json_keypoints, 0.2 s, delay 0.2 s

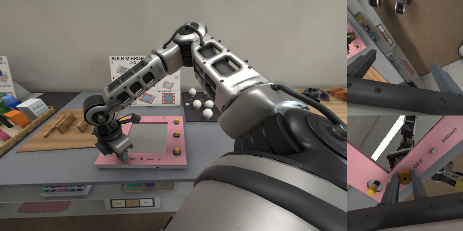R 388 -107 46, 0 0 -100, -99 -16 0, 24. L 293 200 396, 0 0 -100, 0 100 0, 110. Base. Head -48 39. Camera 98 -63 426, 52 -57 -63, -74 -68 0
{"right": {"points": [388.2, -107.3, 166.2, 409.9, -103.4, 46.3, 366.4, -110.3, 46.2]}, "left": {"points": [292.7, 199.6, 516.0, 292.6, 264.5, 396.0, 292.6, 134.5, 396.1]}, "base": [0.0, 0.0, 0.000], "head": [-0.830, 0.688]}

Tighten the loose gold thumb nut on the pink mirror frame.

{"right": {"points": [388.0, -107.5, 167.5, 415.2, -102.9, 47.5, 360.8, -111.4, 47.5]}, "left": {"points": [292.2, 199.7, 516.0, 292.2, 264.6, 396.0, 292.2, 134.6, 396.1]}}
